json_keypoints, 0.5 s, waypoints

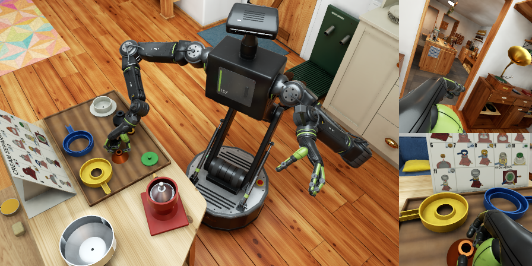R 484 -339 797, 44 33 -84, 60 -80 0, 19, tips 17 23 106, 17 70 108, 7 43 74, -10 41 66, -21 39 60. L 445 368 1141, 89 -20 -41, -30 -93 -20, 96, tips 15 12 123, 21 -106 124, 4 -106 125, -13 -107 122, -28 -104 102. Base. Camera 1061 377 1965, -57 -31 -76, -52 85 3
{"right": {"points": [431.1, -378.2, 897.5, 472.2, -323.2, 797.2, 495.3, -354.2, 797.1], "thumb": [16.7, 23.0, 106.3], "index": [16.8, 70.0, 107.9], "middle": [6.5, 43.4, 74.4], "ring": [-10.2, 40.6, 65.9], "little": [-21.2, 39.5, 59.8]}, "left": {"points": [338.6, 391.6, 1190.8, 428.0, 313.9, 1129.7, 462.7, 422.1, 1153.1], "thumb": [15.0, 12.0, 123.1], "index": [21.1, -105.6, 124.2], "middle": [4.0, -106.2, 125.3], "ring": [-12.6, -106.9, 121.5], "little": [-28.2, -104.4, 102.2]}, "base": [0.0, 0.0, 0.000]}

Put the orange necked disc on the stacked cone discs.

{"right": {"points": [431.3, -378.0, 892.8, 473.9, -325.1, 792.5, 494.0, -352.0, 792.4], "thumb": [16.6, 25.7, 106.0], "index": [18.0, 63.9, 107.9], "middle": [6.6, 43.2, 73.7], "ring": [-10.3, 39.9, 65.8], "little": [-21.7, 39.5, 59.1]}, "left": {"points": [338.4, 391.6, 1190.7, 428.0, 314.0, 1129.8, 462.6, 422.2, 1153.1]}}
